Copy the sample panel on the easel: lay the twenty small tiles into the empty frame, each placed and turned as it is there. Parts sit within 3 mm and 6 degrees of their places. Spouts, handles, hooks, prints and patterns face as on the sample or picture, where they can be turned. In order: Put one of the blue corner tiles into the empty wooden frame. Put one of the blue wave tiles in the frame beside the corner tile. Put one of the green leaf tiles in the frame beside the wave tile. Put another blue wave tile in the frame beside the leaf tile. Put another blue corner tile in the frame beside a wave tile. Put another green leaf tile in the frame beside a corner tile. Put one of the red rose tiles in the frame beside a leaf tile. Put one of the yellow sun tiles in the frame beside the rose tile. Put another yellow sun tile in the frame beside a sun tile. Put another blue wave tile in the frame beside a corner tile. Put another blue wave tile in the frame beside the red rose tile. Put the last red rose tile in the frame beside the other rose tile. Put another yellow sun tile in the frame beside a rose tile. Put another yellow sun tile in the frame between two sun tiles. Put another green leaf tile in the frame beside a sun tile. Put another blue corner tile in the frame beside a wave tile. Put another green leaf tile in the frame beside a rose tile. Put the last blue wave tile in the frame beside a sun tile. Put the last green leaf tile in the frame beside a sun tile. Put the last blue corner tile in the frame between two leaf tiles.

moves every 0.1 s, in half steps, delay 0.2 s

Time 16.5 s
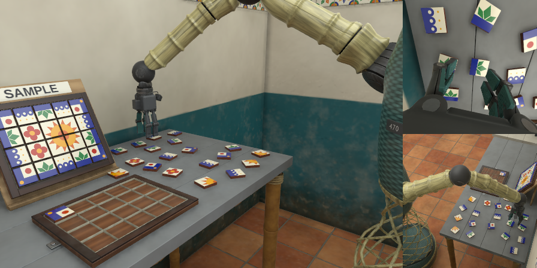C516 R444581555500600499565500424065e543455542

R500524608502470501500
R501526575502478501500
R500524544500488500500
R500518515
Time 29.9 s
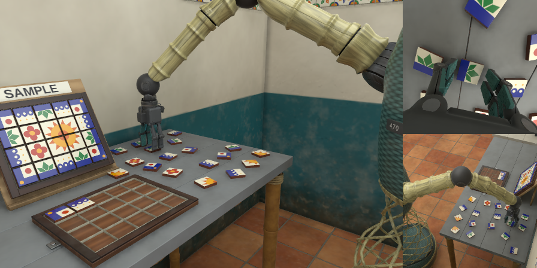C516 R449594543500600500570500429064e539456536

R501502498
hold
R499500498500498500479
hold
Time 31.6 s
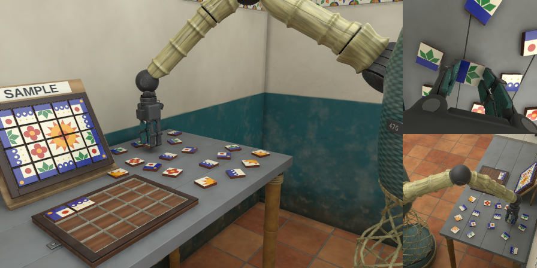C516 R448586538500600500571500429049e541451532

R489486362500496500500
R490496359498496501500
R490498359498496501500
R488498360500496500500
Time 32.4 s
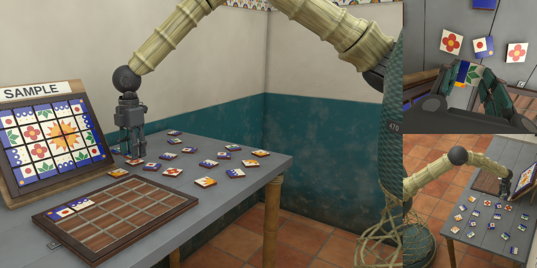C516 R443581480500600501575500434049e534448495

R471504365498496501500
R469510378501496502500
R469516394501496502500
R475516428
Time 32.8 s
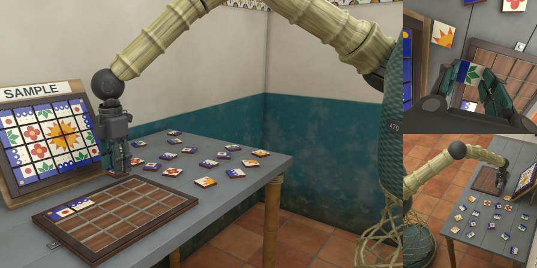C516 R437582450500600500577500436049e530456477

R486516458498498501500
R493510483
R499504496
hold
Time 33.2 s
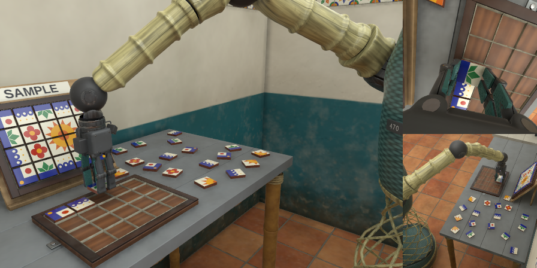C516 R432586436500600500578500438049e527463470

R501500502
hold
hold
hold
hold
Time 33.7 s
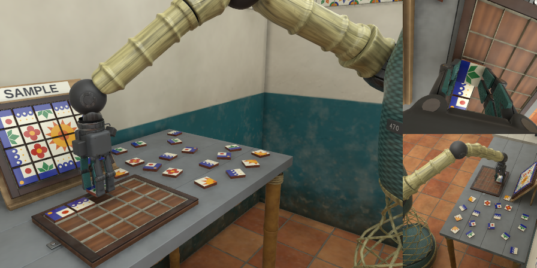C516 R432586436500600500578500438049e527463470

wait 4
R500506500
R499514498
R499520498
R499520498
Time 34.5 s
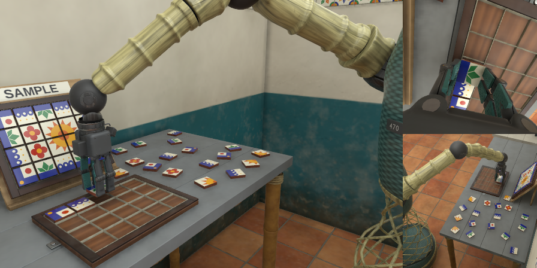C516 R432587436500600500578500438049e527464470

R499514498
R500508500
R500504500
R500502500500500500515
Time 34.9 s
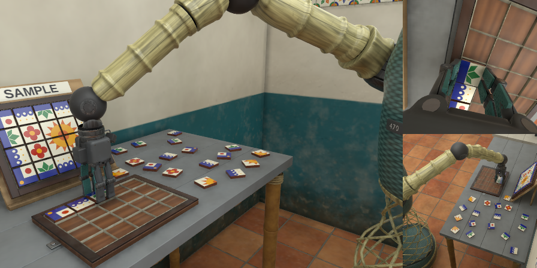C516 R432591436500600500578500438049e526466470

hold
hold
hold
hold
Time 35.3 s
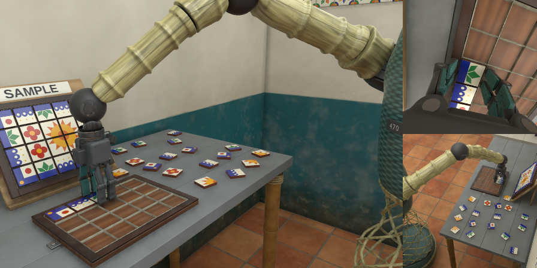C516 R432591436500600500578500438065e525466470

hold
R502492499
R502484501
R506472513
R513466530
R526464559500498500500
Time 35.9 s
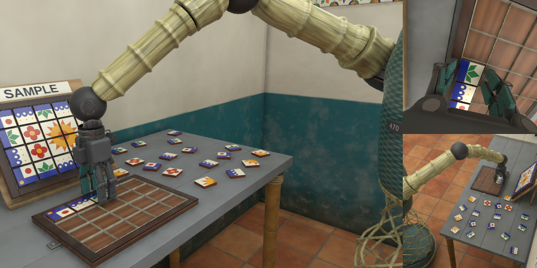C516 R432589436500600500578500438065e527464471

R538470587500494500500
R547480611500494500500
R553490626499494498500
R555496630499492498500
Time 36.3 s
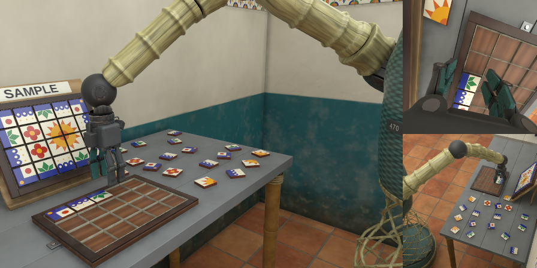C516 R438582451499600500580501440065e532452483

R555498630500492500500
R555498630502494499500
R554498628501494498500
R554502628501494498500
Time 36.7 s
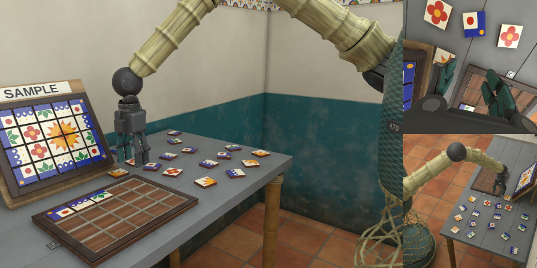C516 R450582479499600500583501444065e538442503

R551508627500492500500
R549514617500494500500
R542522600502496499500
R528526569502496499500
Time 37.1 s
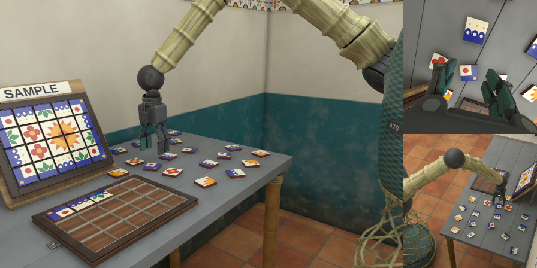C516 R462583507499600499586500449065e546439522

R518526539
R509518516
R501508504
hold
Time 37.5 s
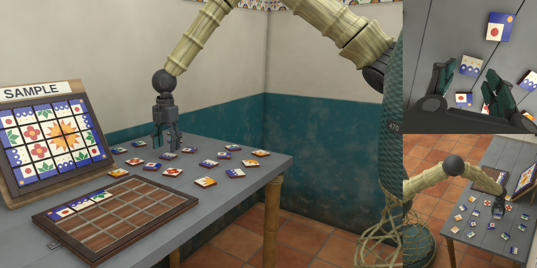C516 R468588521499600500587500451065e547441529

R499500498
hold
hold
hold
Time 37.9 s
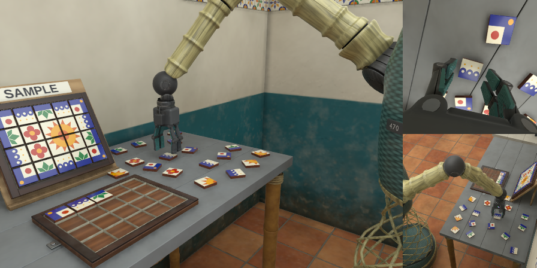C516 R467589521499600500587501451065e547441529

hold
hold
R501498498
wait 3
R499506498500498500500
R501516498
